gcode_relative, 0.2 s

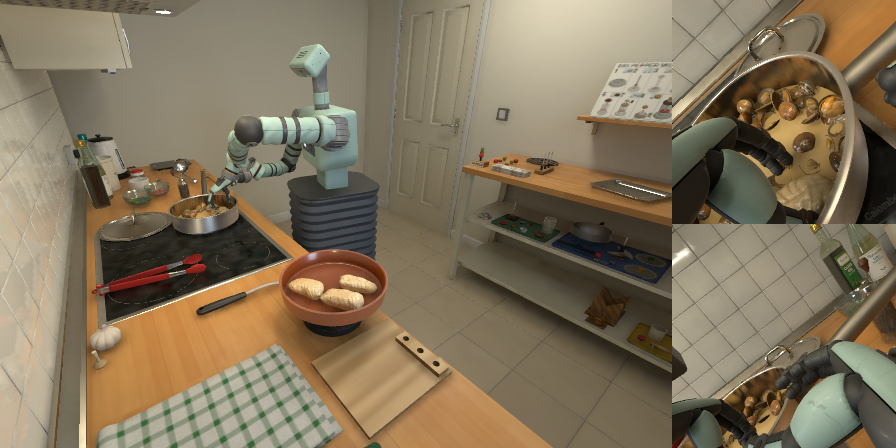R 442 -60 1003, 35 93 -10, 94 -35 0, 47, tips 13 10 105, 17 69 106, 3 69 105. L 473 26 951, -3 -12 -99, -95 -30 7, 44, tips 12 -11 105, 18 -68 106, 4 -68 105. Base. Camera 460 1313 1437, -32 -84 -44, -93 36 -1

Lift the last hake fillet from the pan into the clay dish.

T1 G91 G1 X0.0 Y0.0 Z0.0 A0.0 B0.0 C0.0 S46.7
T2 G91 G1 X0.1 Y-0.7 Z-3.7 A0.0 B0.0 C0.0 S44.1
